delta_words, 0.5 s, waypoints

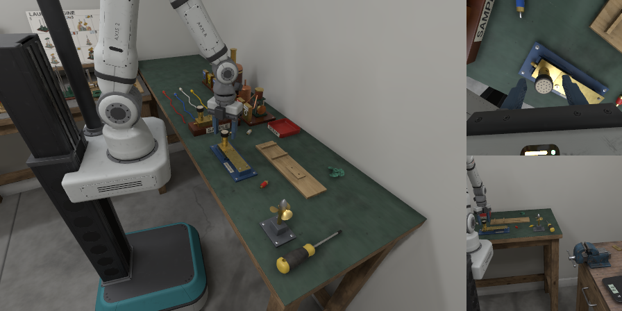R -18 464 735, 0 100 0, 90 0 -43, 59. Camera 1426, 2 61 79, 100 -3 0

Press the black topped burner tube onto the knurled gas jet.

R left 16 up 71 near 4 tipaway 0
